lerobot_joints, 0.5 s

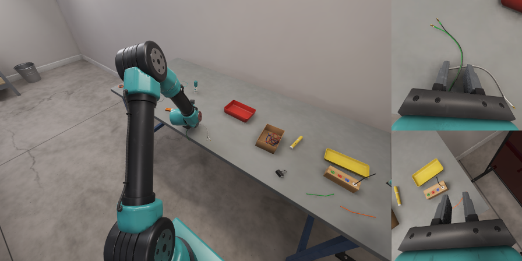R joints -2 20 112 90 -33 93, 593 -307 1025, 64 -30 -71, -41 -91 1, 26. L joints 26 37 114 -5 -20 157, 605 515 822, 70 6 -71, 8 -100 0, 32. Camera 33 50 1503, 55 44 -72, 62 -78 0
{"right_j1.pos": -1.6, "right_j2.pos": 20.0, "right_j3.pos": 112.1, "right_j4.pos": 90.1, "right_j5.pos": -32.6, "right_j6.pos": 93.1, "right_grip.pos": 27, "left_j1.pos": 25.5, "left_j2.pos": 36.7, "left_j3.pos": 113.8, "left_j4.pos": -5.1, "left_j5.pos": -20.1, "left_j6.pos": 156.7, "left_grip.pos": 34}

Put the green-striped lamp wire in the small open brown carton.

{"right_j1.pos": -1.6, "right_j2.pos": 20.0, "right_j3.pos": 112.1, "right_j4.pos": 90.1, "right_j5.pos": -32.6, "right_j6.pos": 93.1, "right_grip.pos": 27, "left_j1.pos": 25.5, "left_j2.pos": 36.7, "left_j3.pos": 113.8, "left_j4.pos": -5.0, "left_j5.pos": -20.1, "left_j6.pos": 156.6, "left_grip.pos": 6}
